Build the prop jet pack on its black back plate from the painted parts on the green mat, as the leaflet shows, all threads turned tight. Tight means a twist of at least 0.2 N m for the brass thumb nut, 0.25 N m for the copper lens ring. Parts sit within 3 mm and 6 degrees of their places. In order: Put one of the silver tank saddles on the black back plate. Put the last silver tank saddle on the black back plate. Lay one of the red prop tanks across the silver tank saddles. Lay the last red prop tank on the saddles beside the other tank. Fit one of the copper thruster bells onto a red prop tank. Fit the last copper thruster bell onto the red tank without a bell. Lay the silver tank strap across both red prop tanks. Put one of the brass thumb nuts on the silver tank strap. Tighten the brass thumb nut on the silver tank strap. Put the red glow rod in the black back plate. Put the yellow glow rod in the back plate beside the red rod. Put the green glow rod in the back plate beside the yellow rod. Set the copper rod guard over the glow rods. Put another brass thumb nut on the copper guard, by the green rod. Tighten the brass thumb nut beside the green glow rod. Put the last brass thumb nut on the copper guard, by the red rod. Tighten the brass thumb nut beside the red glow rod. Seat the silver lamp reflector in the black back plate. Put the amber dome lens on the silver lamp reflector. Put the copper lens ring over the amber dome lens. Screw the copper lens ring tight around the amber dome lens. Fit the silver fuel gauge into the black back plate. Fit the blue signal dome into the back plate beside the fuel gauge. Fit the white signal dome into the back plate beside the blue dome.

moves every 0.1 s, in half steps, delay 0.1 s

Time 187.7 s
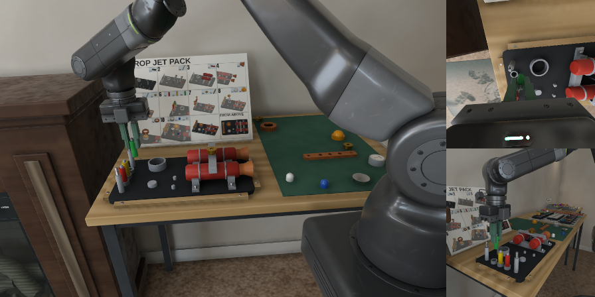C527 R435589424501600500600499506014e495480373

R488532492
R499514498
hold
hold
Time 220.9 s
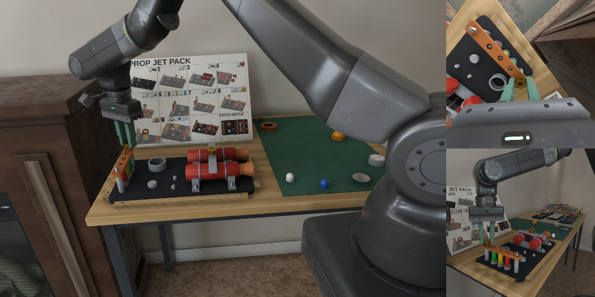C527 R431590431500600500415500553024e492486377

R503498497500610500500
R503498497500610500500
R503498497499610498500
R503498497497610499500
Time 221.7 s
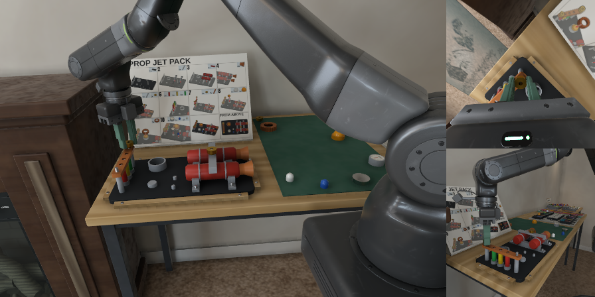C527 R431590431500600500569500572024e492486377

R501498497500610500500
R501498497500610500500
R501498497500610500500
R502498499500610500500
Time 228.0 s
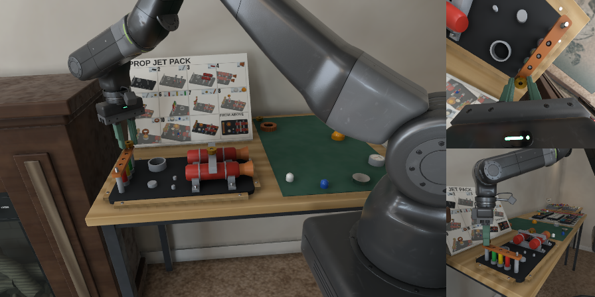C527 R431590431500600499422500437025e492487377

R502498499500610500500
R502498499500610500500
R502498499500610500500
R502498499499610498500
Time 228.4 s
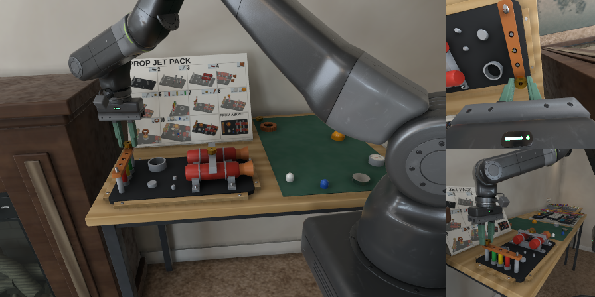C527 R431590431500600499400500504025e492486377

R502498499499610498500
R502498499499610498500
R504498499499610498500
R504498499499610498500
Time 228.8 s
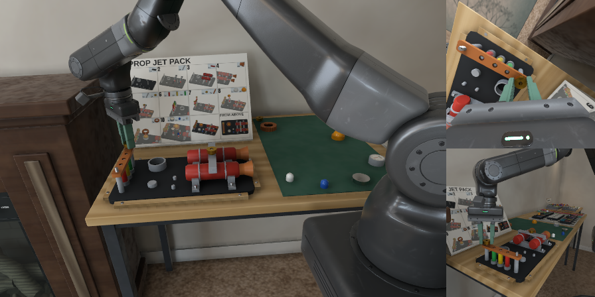C527 R431590431500600500444500583025e492486377

R503498497499610498500
R503498497499610498500
R503498497499610498500
R504498499498610501500
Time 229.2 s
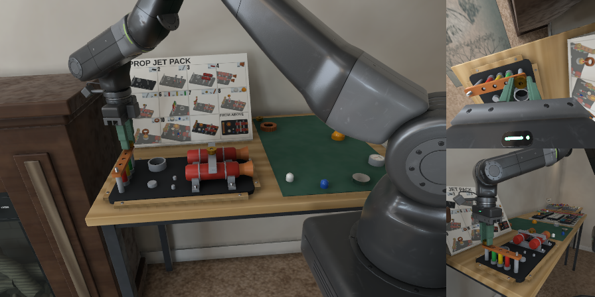C527 R431590431500600500514500599025e492486377

R504498499498610501500
R504498499500610500500
R501498497500610500500
R501498497498610501500
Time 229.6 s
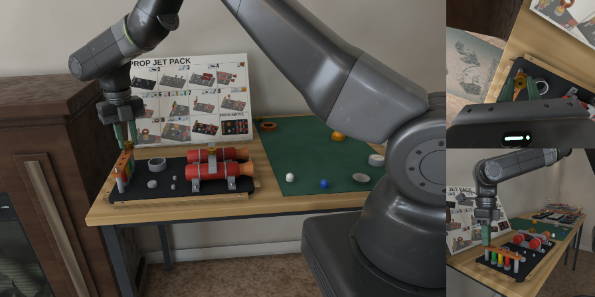C527 R431590431500600500588500547025e492486377

R501498497500610500500
R504498499500610500500
R504498499500610500500
R504498499500610500500
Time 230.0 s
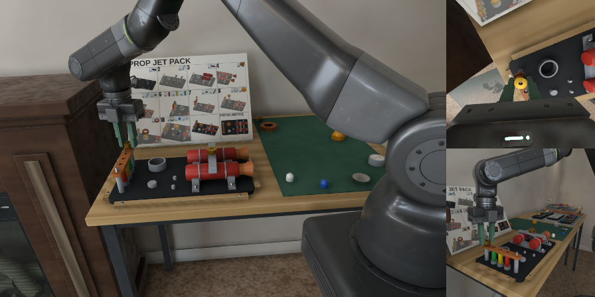C527 R431590431500600500594500466025e492486377

R504498499500610500500
R503498497500610500500
R503498497498610501500
R503498497498610501500
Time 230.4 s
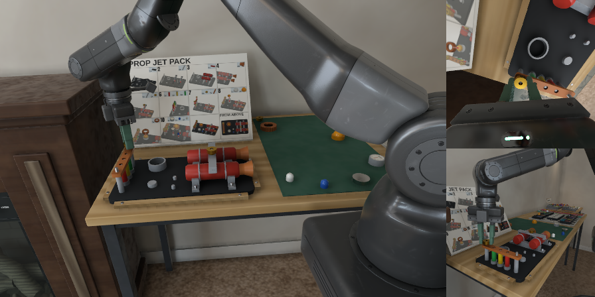C527 R431590431500600500538500408025e492486377

R504498499499604498500
R504498499499564498500
R503498497500522500500
hold
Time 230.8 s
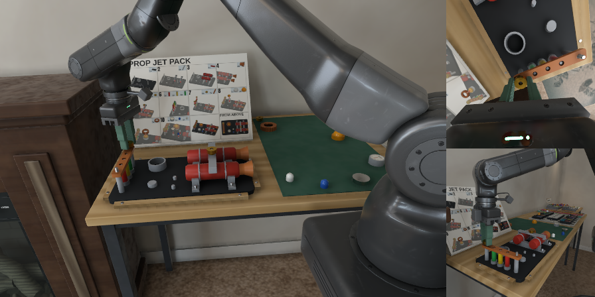C527 R431590431500600500471500404025e492486377

hold
R504498499500500500510
R504498499500500500508
hold
hold
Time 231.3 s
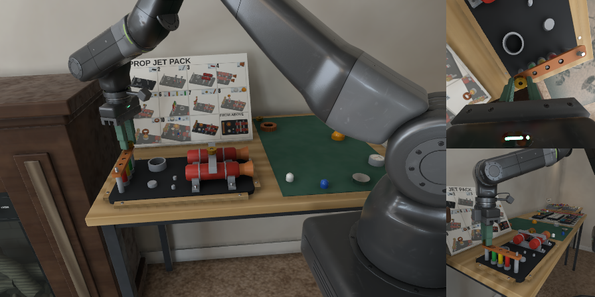C527 R431590431500600500468500405027e492486377

hold
hold
R499498498500492500500
R501498497500452500500
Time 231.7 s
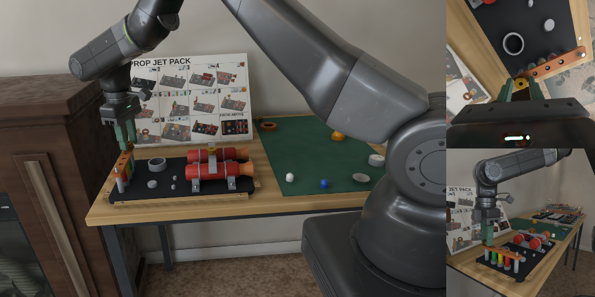C527 R431590431500600500469500405033e492486377

R501498497500412500500
R502496499500394500500
R502496499498390501500
R502498499499390503500
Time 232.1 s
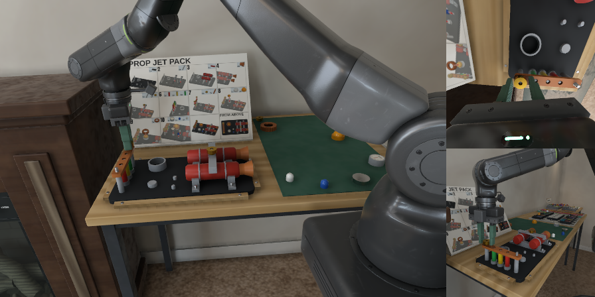C527 R431590431500600500533500406033e492487377

R502498499501390502500
R501498497501390502500
R501498497500390500500
R504498499500390500500
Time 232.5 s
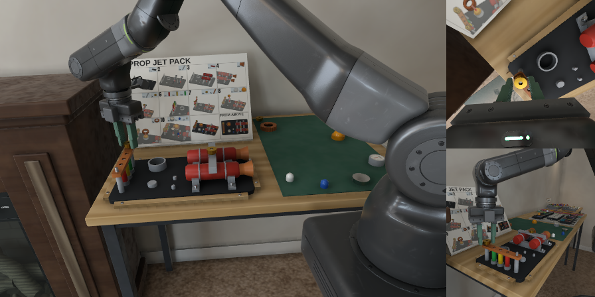C527 R431590431500600499592500462033e492486377

R502498499500390500500
R502496499501390502500
R501498497501390502500
R503498497500390500500
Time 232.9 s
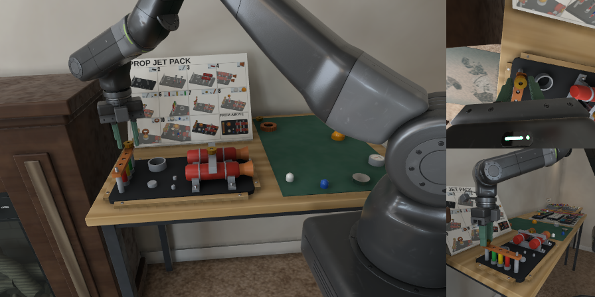C527 R431590431500600499590501543033e492487377

R504498499500390500500
R502498499501390502500
R502498499501390502500
R501498497500390500500
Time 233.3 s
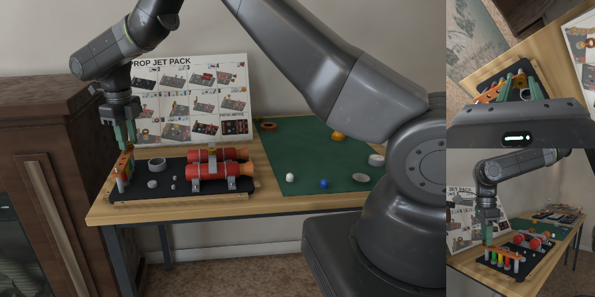C527 R431590431500600499528501596033e492486377

R501498497502390499500
R502498499501390502500
R502496499501390502500
R502496499500390500500
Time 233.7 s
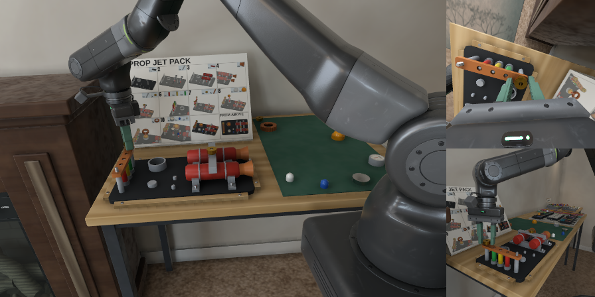C527 R431590431500600499448500585033e492487377

R501498497500390500500
R501498497501390502500
R504498499501390502500
R504498499501390502500
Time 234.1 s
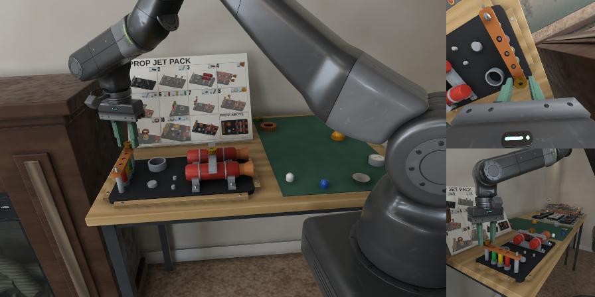C527 R431590431500600499402500518033e492487377

R502498499500392500500
R502498499500392500500
R501498497501398502500
R501498497501436502500
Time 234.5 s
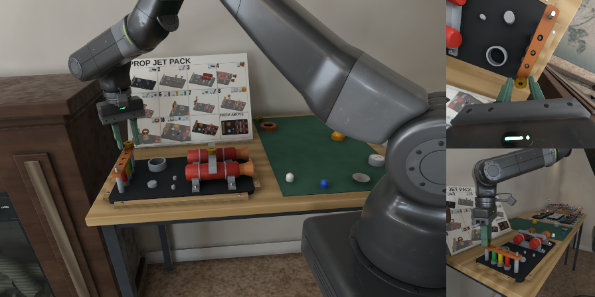C527 R431590431500600499420500440033e492487377

R502496499500478500500
R502498499500496500500
hold
hold
